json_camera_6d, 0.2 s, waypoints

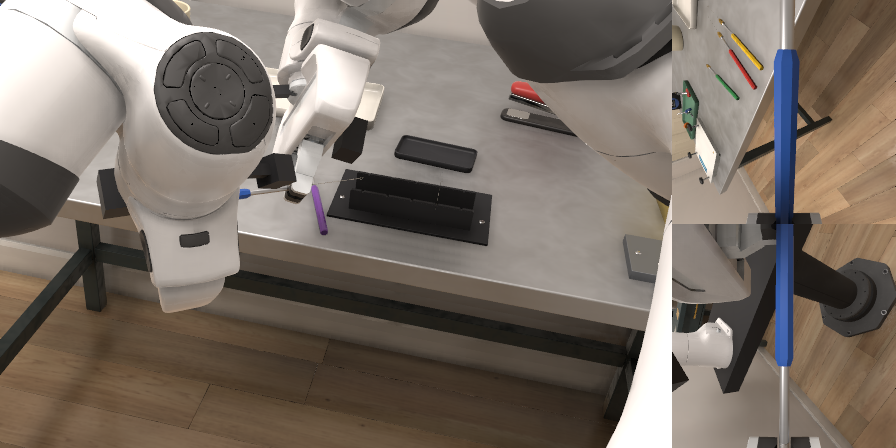R -36 -36 744, -18 93 -31, -30 25 92, 7. L -159 -18 690, -33 19 92, 21 97 -13, 8. Camera 516, 8 -83 -56
{"right": {"position": [-0.036, -0.036, 0.744], "rotation": [-0.936, -0.262, -0.235, -0.302, 0.252, 0.919], "gripper": 0.007}, "left": {"position": [-0.159, -0.018, 0.690], "rotation": [0.921, -0.150, 0.360, 0.208, 0.970, -0.128], "gripper": 0.008}}

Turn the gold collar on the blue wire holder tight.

{"right": {"position": [-0.036, -0.035, 0.744], "rotation": [-0.937, -0.266, -0.227, -0.301, 0.285, 0.910], "gripper": 0.022}, "left": {"position": [-0.158, -0.018, 0.689], "rotation": [0.923, -0.145, 0.357, 0.194, 0.975, -0.106], "gripper": 0.000}}
